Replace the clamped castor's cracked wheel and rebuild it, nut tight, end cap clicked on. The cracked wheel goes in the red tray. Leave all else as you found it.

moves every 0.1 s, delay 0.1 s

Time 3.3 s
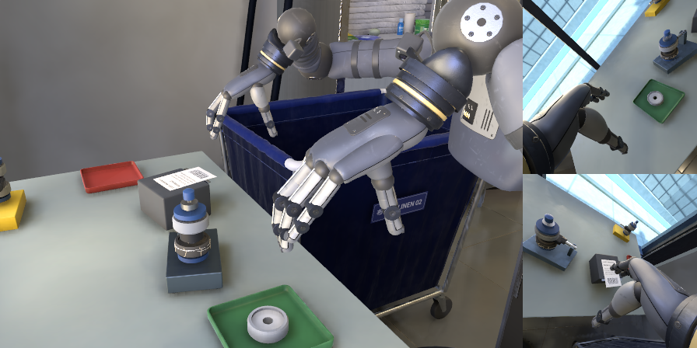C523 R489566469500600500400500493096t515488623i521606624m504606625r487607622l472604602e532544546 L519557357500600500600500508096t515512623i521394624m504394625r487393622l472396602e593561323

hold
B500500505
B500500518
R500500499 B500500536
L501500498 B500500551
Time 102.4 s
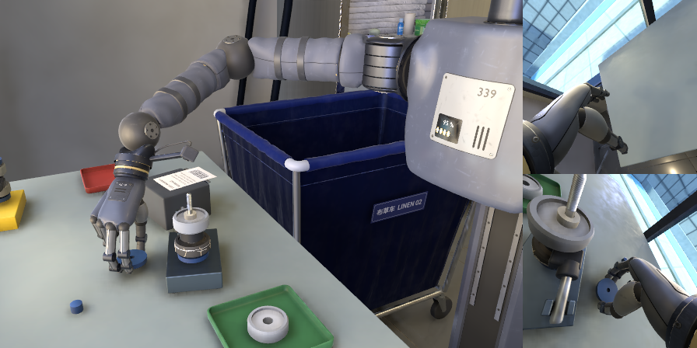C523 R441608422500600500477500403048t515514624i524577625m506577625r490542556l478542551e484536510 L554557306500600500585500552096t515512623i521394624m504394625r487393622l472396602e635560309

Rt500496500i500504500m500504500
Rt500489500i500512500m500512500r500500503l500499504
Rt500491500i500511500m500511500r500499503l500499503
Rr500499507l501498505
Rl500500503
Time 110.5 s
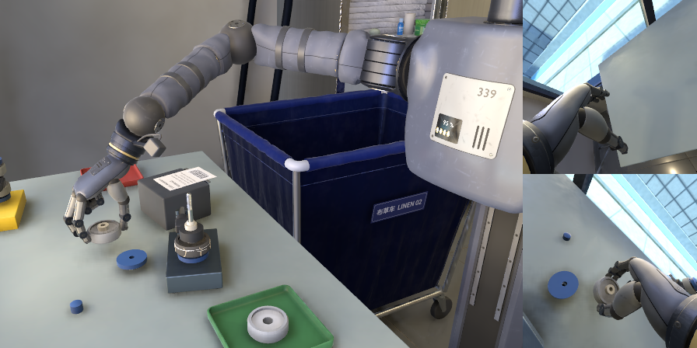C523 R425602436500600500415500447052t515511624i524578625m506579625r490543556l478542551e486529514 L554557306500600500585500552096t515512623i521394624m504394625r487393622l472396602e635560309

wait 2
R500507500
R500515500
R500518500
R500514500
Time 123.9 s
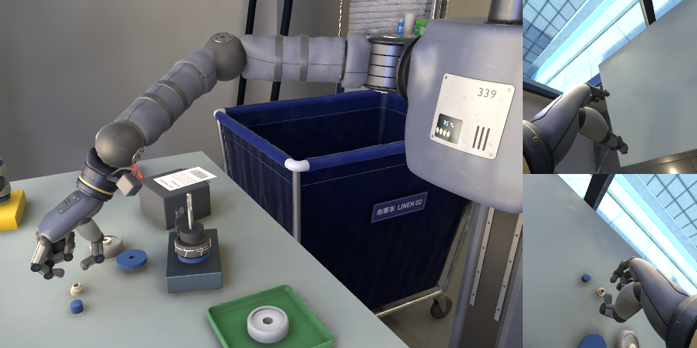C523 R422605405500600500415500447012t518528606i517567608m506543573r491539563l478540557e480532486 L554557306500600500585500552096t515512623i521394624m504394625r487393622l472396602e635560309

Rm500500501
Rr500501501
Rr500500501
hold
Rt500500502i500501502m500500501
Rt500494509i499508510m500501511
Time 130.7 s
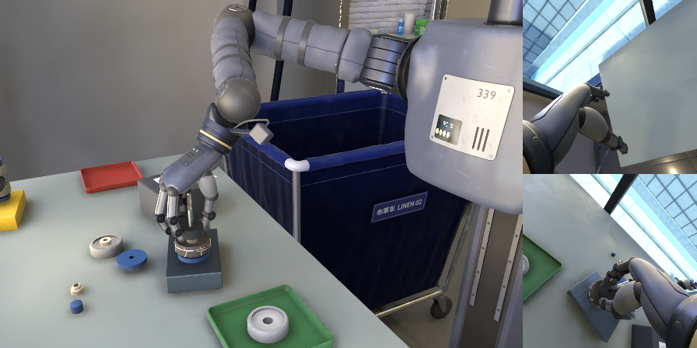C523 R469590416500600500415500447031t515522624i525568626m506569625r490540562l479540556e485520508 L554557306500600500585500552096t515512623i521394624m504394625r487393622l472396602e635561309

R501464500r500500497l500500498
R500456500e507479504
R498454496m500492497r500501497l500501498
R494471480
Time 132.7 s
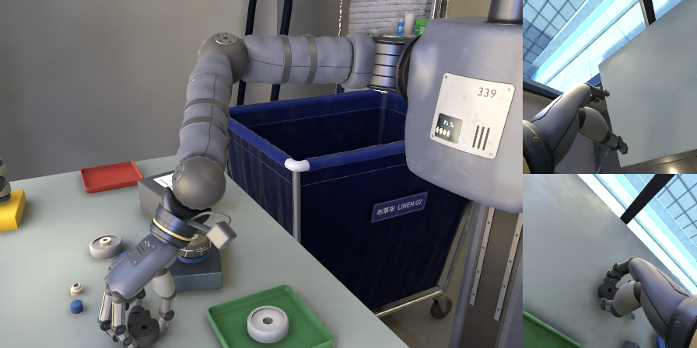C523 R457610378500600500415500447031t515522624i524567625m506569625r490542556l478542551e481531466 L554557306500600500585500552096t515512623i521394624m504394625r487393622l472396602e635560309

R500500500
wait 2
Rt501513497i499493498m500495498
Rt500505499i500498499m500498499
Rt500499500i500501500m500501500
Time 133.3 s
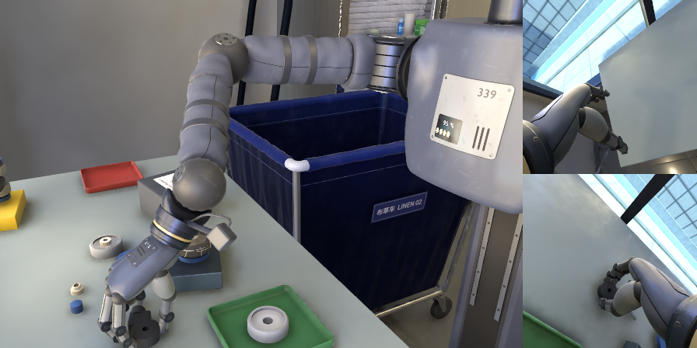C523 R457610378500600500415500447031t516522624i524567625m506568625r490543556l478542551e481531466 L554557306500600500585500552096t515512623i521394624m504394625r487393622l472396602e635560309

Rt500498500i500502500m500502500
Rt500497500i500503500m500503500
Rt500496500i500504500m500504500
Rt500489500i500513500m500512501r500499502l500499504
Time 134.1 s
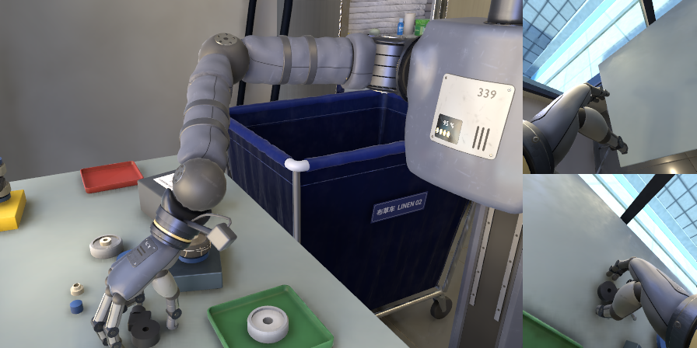C523 R457610378500600500415500447069t516504625i524589625m506588626r490541561l478540556e481531466 L554557306500600500585500552096t515512623i521394624m504394625r487393622l472396602e635560309

Rm500501500l500500502
R500499500r500500502
R500491500r500500502
R500482501r500500502l501500501
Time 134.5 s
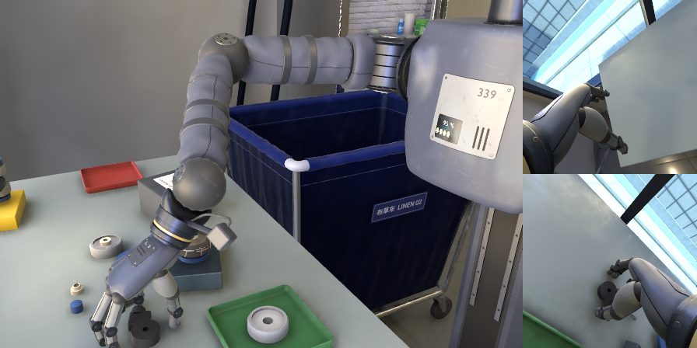C523 R457610378500600500415500447071t515504625i524590625m506590626r490541563l478540558e481531466 L554557306500600500585500552096t515512623i521394624m504394625r487393622l472396602e635560309

R502472507r500500502
R505466514
R508466525r500499501l500499501e500476527
R511468533r500499501
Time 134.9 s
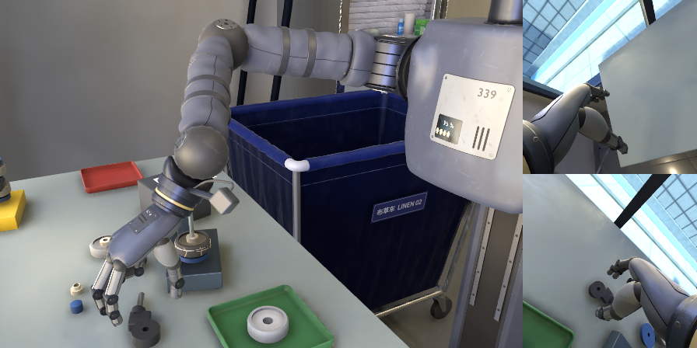C523 R458598382500600500415500447071t515504625i524590625m506590626r490541565l479540559e481525471 L554557306500600500585500552096t515512623i521394624m504394625r487393622l472396602e635560309

R512470538
R512470538
R512470538
R512471537
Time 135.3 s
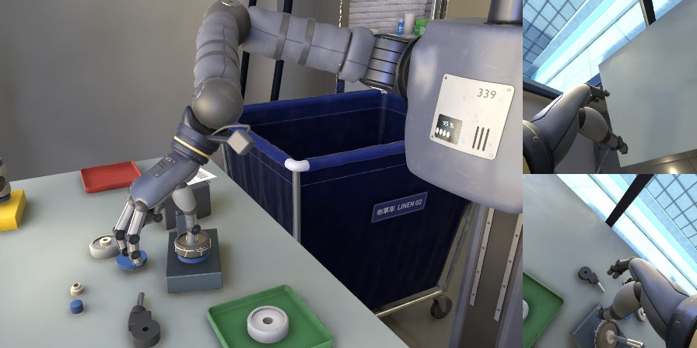C523 R463585397500600499415499447071t515504625i524590625m506590626r490540566l478539560e482517487 L554557306500600500585500552096t515512623i521394624m504394625r487393622l472396602e635560309

R512472536
R511474533e512488535
R508480526
R506486518
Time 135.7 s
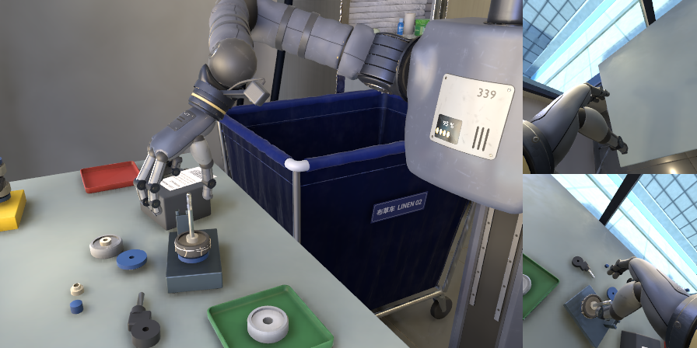C523 R468572413500600499415499447071t515504625i524590625m506590626r490540566l478539560e487511507 L554557306500600500585500552096t515512623i521394624m504394625r487393622l472396602e635560309

R503491511
R501495506
R501498503
hold
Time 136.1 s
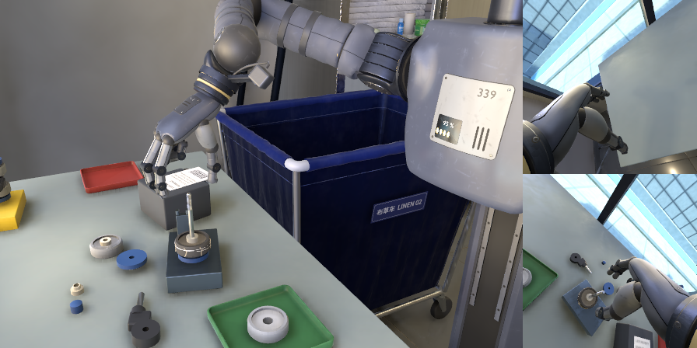C523 R469570416500600500415500447071t515504625i524590625m506590626r490540566l478539560e488511511 L554557306500600500585500552096t515512623i521394624m504394625r487393622l472396602e635560309

hold
hold
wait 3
R500509500
R500519500
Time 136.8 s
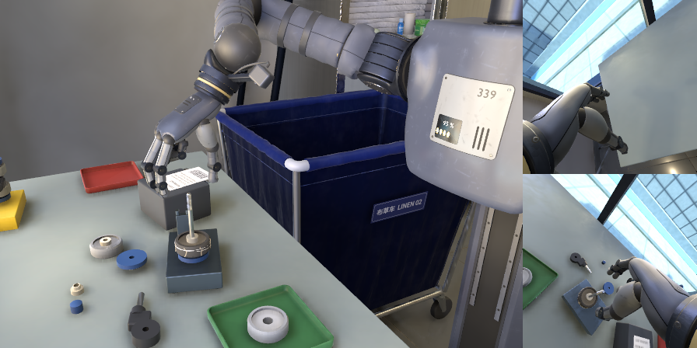C523 R469570416500600500415500447071t515504625i524590625m506590626r490540566l478539560e488511510 L554557306500600500585500552096t515512623i521394624m504394625r487393622l472396602e635560309

R500530500
R500536500
R500539500e494514494
R500537500e495512493
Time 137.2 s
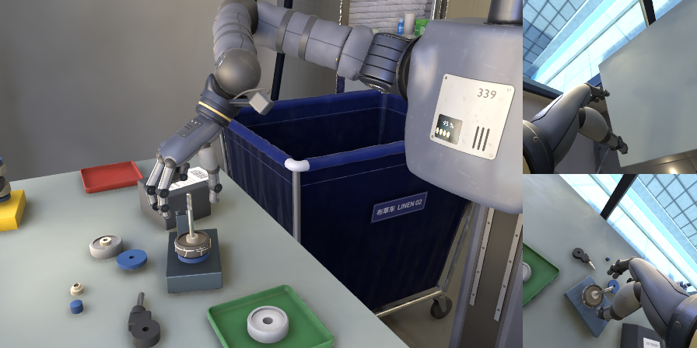C523 R469581416500600500415500447071t515504625i524590625m506590626r490540566l478539560e486516509 L554557306500600500585500552096t515512623i521394624m504394625r487393622l472396602e635560309

R500529500
R500521500
R500512500
R500507500
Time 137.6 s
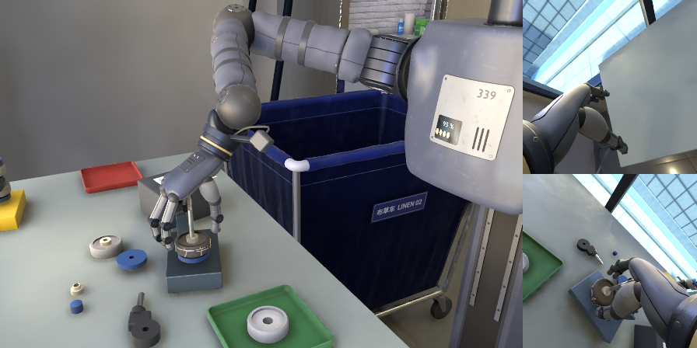C523 R469595416500600500415500447071t515504625i524590625m506590626r490540566l478539560e484521507 L554557306500600500585500552096t515512623i521394624m504394625r487393622l472396602e635561309

hold
hold
hold
Rt500504500i500494500m500495500
hold
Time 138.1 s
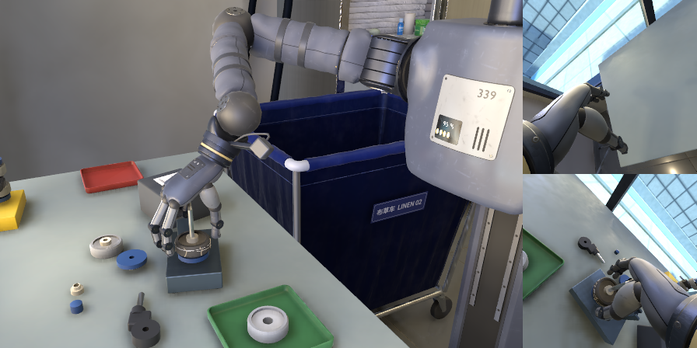C523 R469596416500600500415500447071t515504625i524590625m506590626r490540566l478539560e484522506 L554557306500600500585500552096t515512623i521394624m504394625r487393622l472396602e635561309

Ri500495500m500495500
Rt500503500i500495500m500495500
Rt500503500i500495500m500495500
Rt500503500i500495500m500495500
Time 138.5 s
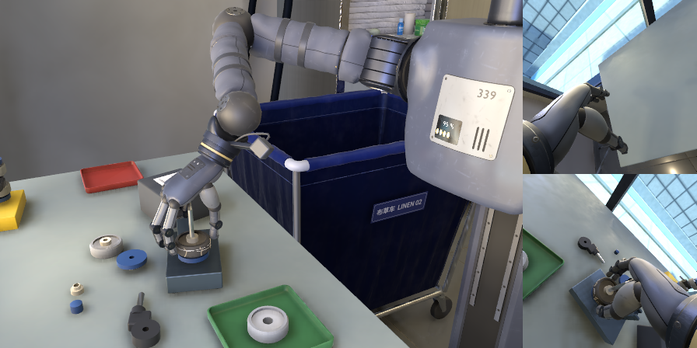C523 R469596416500600500415500447059t515508625i524582625m506583626r490540566l478539560e484522506 L554557306500600500585500552096t515512623i521394624m504394625r487393622l472396602e635561309

Rt500503500i500495500m500495500
Rt500499500i500495500m500494500
Rt500503500i500499500m500499499
Rt501510500i500498500m500497499r500500498l501501498
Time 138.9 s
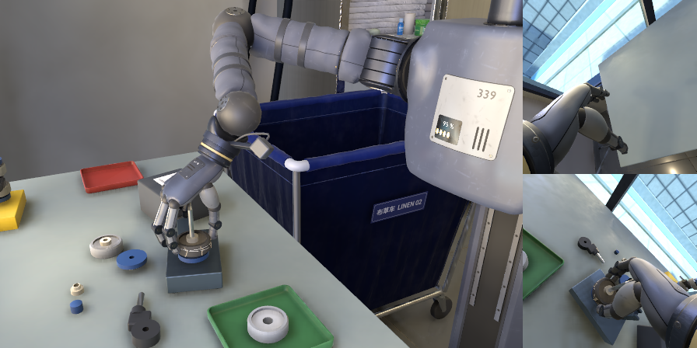C523 R469596416500600500415500447055t515508625i524578625m506578626r490540566l478539560e484522506 L554557306500600500585500552096t515512623i521394624m504394625r487393622l472396602e635561309

Rt501516498i499495499m500495498r500500497l501500497
Rr500500497l501500497
R500496501t500515498i499492499m500492498r500500497l501500497
R500488501m500491498r500500497
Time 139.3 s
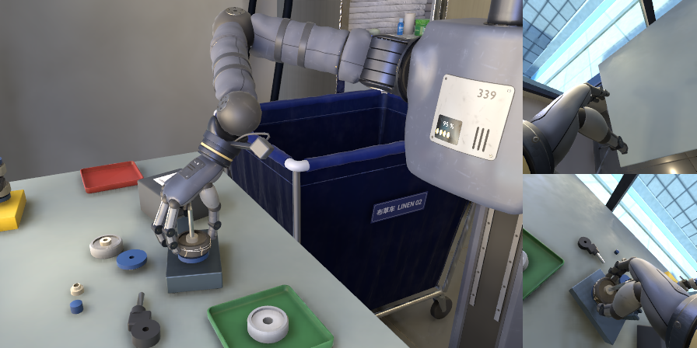C523 R469596416500600500415500447053t515511624i524579625m506579625r490540563l479539557e484522506 L554557306500600500585500552096t515512623i521394624m504394625r487393622l472396602e635561309

R500476500r500500497l500500498
R501466500r500500497l500500498
R500456500e507479506
R500450500t501515499r500501497l500501498e508476506
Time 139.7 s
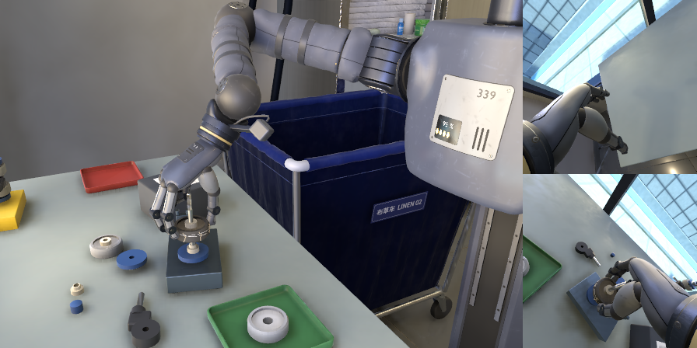C523 R469585416500600500415500447052t515511624i524578625m506579625r490540559l479539554e486516509 L554557306500600500585500552096t515512623i521394624m504394625r487393622l472396602e635561309

R498447503500501500500e509479508
R495449509500502500500e511482512
R488459520500504500500r500501499l500501499e512490519
R479476533500506500500
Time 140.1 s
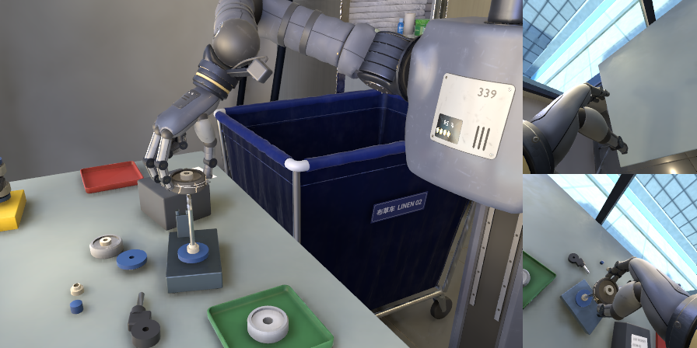C523 R468565418500600500415500448052t515511624i524578625m506578625r490541557l479540553e489509512 L554557306500600500585500552096t515512623i521394624m504394625r487393622l472396602e635560309

R473490542500508500500
R471497546500509500500r499501499l500501499
R471500546501509500500
R471500546501508500500e514514526
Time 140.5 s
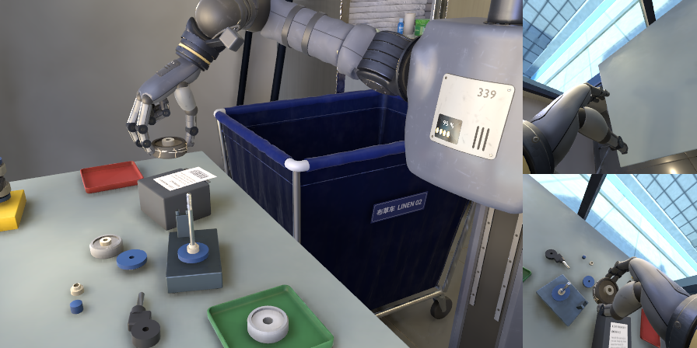C523 R458559434500600499409500457052t515511624i524578625m506578625r490542557l478541552e495513525 L554557306500600500585500552096t515512623i521394624m504394625r487393622l472396602e635560309

R471500545500508500500e515512524
R472499545500509500500
R472500546500509500500
R471500546501509500500
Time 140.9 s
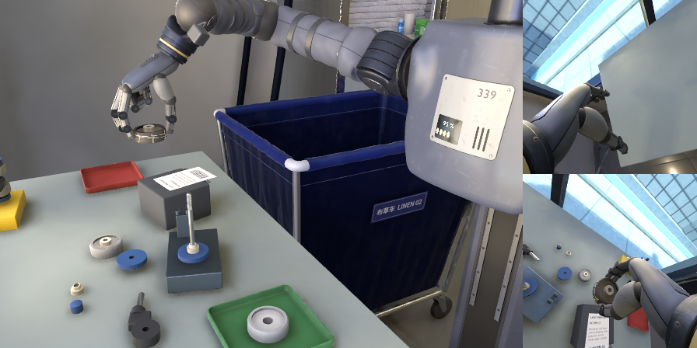C523 R444559456500600500404500471052t515511624i524578625m506578625r490542556l478542551e502521537 L554557306500600500585500552096t515512623i521394624m504394625r487393622l472396602e635561309

R471500546501509500500
R471499545500509501500
R471500545500509501500
R472500545500509500500e506502506
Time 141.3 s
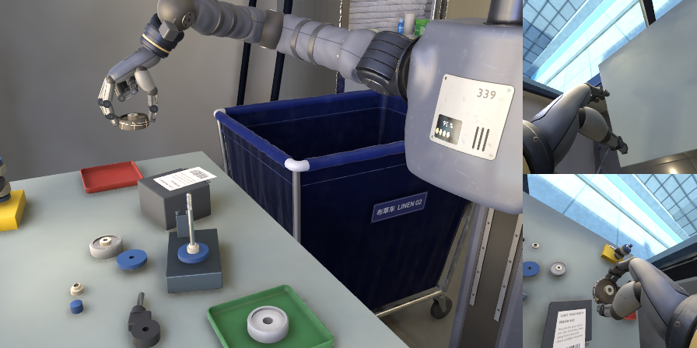C523 R433559473500600500402500482052t515511624i524578625m506578625r490542556l478542551e505525541 L554557306500600500585500552096t515512623i521394624m504394625r487393622l472396602e635561309

R472500545500509500500
R471499545501508501500
R471500546501508500500
R471499546500509500500
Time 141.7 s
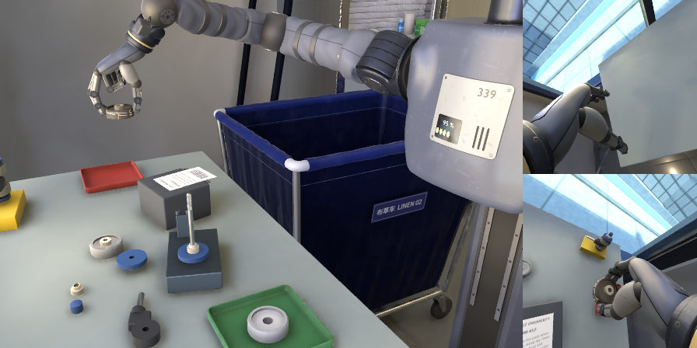C523 R420559493500600500400500495052t515511624i524578625m506578625r490542556l478542551e507526543 L554557306500600500585500552096t515512623i521394624m504394625r487393622l472396602e635560309

R472503545500509501500
R473508544501509501500
R476519538501508501500
R480533529500506501500
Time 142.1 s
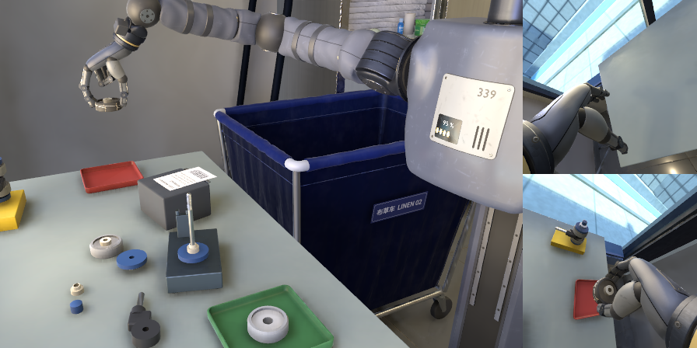C523 R407561514500600500400500509052t515511624i524578625m506578625r490542556l478542551e504526541 L554557306500600500585500552096t515512623i521394624m504394625r487393622l472396602e635560309

R487545519500504500500e496505497
R494551509e499505499
R499552502
R501552500
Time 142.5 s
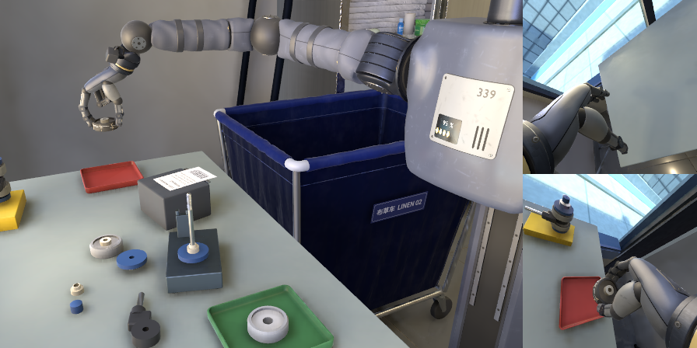C523 R402581521501600500401501514052t515511624i524578625m506578625r490542556l478542551e503529540 L554557306500600500585500552096t515512623i521394624m504394625r487393622l472396602e635560309

R500545500
R500533500
R500521500
R501511500
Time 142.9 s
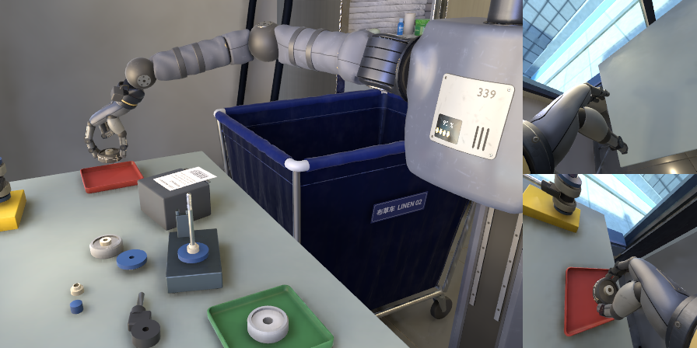C523 R402598521501600500401501514052t515511624i524578625m506578625r490542556l478542551e502532539 L554557306500600500585500552096t515512623i521394624m504394625r487393622l472396602e635560309

R501505499
hold
hold
hold
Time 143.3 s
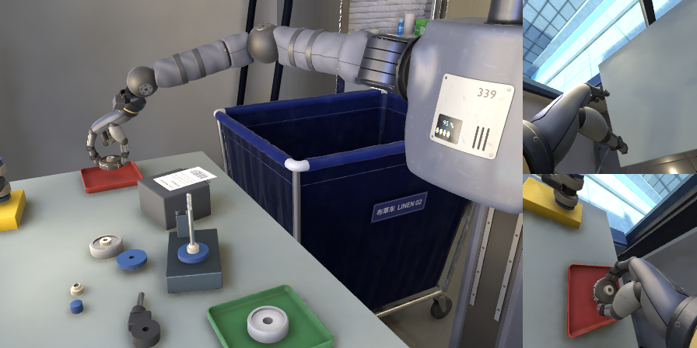C523 R402600521500600500401500514052t515511624i524578625m506578625r490542556l478542551e501532539 L554557306500600500585500552096t515512623i521394624m504394625r487393622l472396602e635560309

hold
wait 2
R500508500
R500515500
R500517500
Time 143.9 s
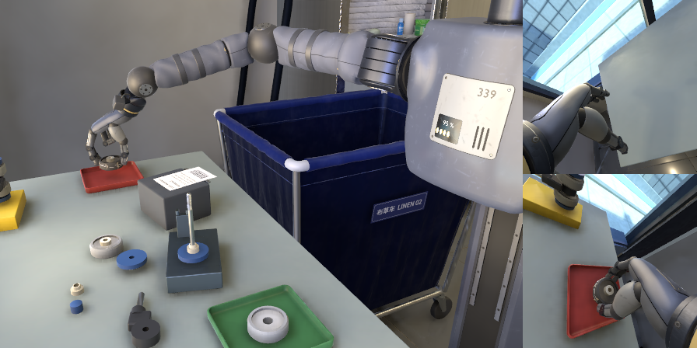C523 R402602521500600500401500514052t515511624i524578625m506578625r490542556l478542551e501533538 L554557306500600500585500552096t515512623i521394624m504394625r487393622l472396602e635560309

R500514500
R500510500
R500506500
hold
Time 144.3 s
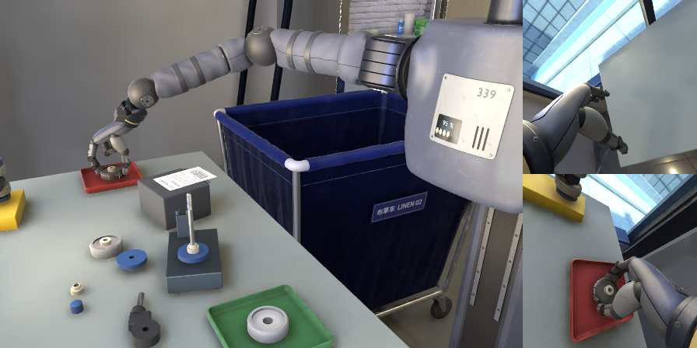C523 R402608521500600500401500514052t515511624i524578625m506578625r490542556l478542551e500534537 L554557306500600500585500552096t515512623i521394624m504394625r487393622l472396602e635560309

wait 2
Rt501508500i500496500m500496500
Rt500501500i500500501m500499500
Rt500499500i500502500m500501500
Rt500497500i500503500m500503500
Rt500496500i500504500m500504500
Rt500493500i500509500m500509500r500499502l500499501
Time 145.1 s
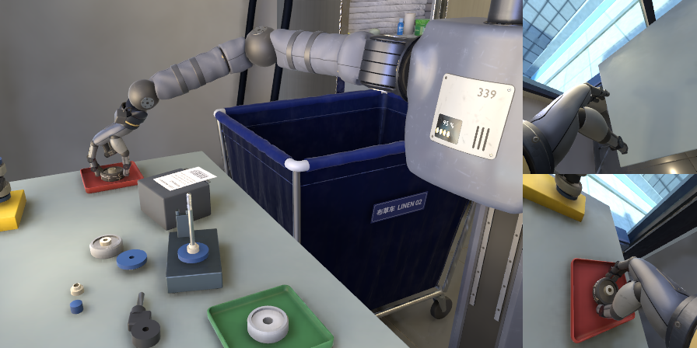C523 R402608521500600500401500514059t515507624i524581626m506582625r490542556l478542551e500534537 L554557306500600500585500552096t515512623i521394624m504394625r487393622l472396602e635560309

Rt500495500i500509500m500509500r501497503l500500503
Rr500499506l500499503
Rr500500504l501498506
Rt500501500r500500503
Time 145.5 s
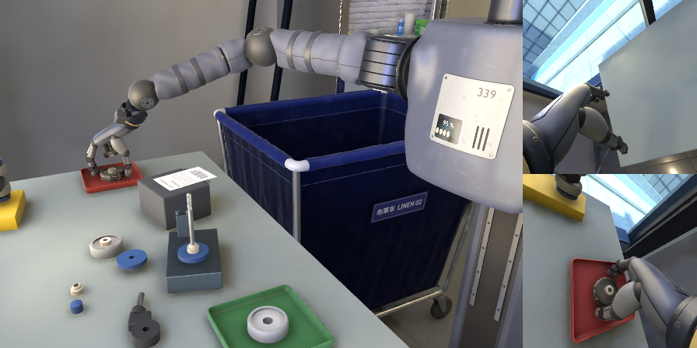C523 R402608521500600500401500514073t515502624i524590626m506590625r490540561l478540555e500534537 L554557306500600500585500552096t515512623i521394624m504394625r487393622l472396602e635560309

R500497500t500501500r500500502l500500503
R500493500r500500502l500500502
R500491500r500500502
R500491500r500500502
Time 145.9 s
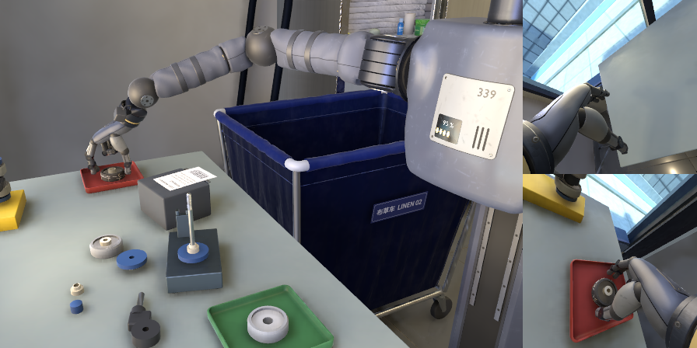C523 R402606521500600500401500514072t515503624i524590626m506590625r490540563l478540559e500534538 L554557306500600500585500552096t515512623i521394624m504394625r487393622l472396602e635560309

R500492500r500500502l501500501
R500494500
hold
hold
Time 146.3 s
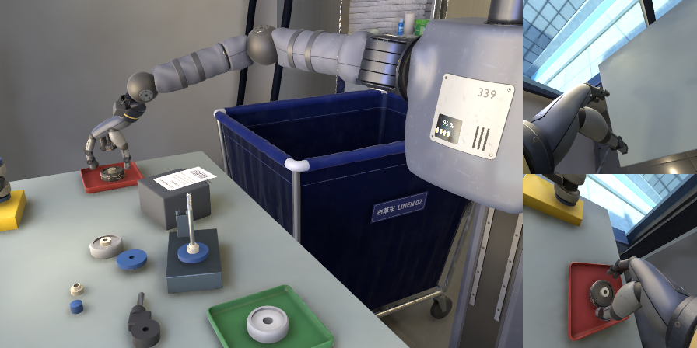C523 R402603521500600500401500514072t515503624i524590626m506590625r490540566l479539560e501533538 L554557306500600500585500552096t515512623i521394624m504394625r487393622l472396602e635560309

hold
Ri499501500m500499500
Rt500496500i497505500m499487497
Rt500491500i495510500m499465482
Rt500487499i493513498m500460463
Rt500489499i494509498m501470455
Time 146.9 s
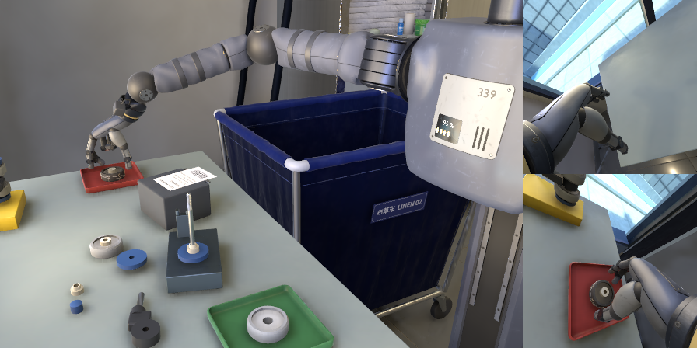C523 R402603521500600500401500514070t515497625i520599626m505564614r490540566l479539560e501533538 L554557306500600500585500552096t515512623i521394624m504394625r487393622l472396602e635560309

hold
hold
Rm500499496
hold
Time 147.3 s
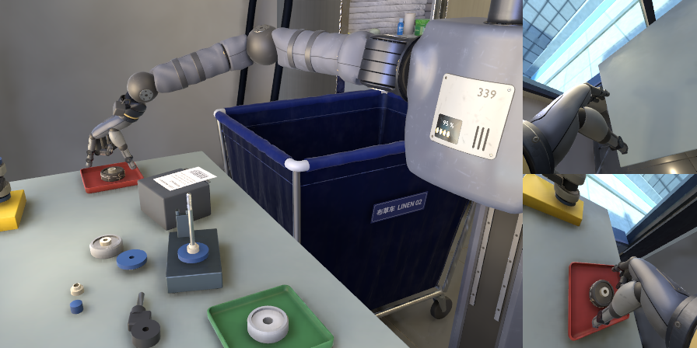C523 R402603521500600500401500514071t515488623i515605624m506543575r490540566l479539560e501533538 L554557306500600500585500552096t515512623i521394624m504394625r487393622l472396602e635560309

Rt500512501i500492501m500500499
Rt501516501i500489502
Rt500514499i500487501
Rt500510493i500487492
Rt500511485i500489489
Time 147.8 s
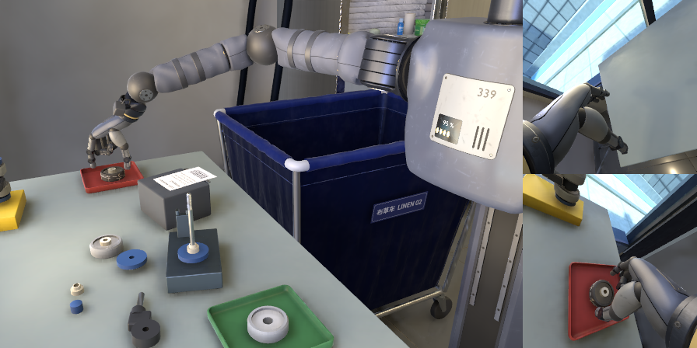C523 R402603521500600500401500514045t515506622i515588624m506543574r490540566l479539560e501533538 L554557306500600500585500552096t515512623i521394624m504394625r487393622l472396602e635560309

Rt501510484i501489483
Rt501511489i501490489
Rt501511495i501490494
Rt500507499i501491499
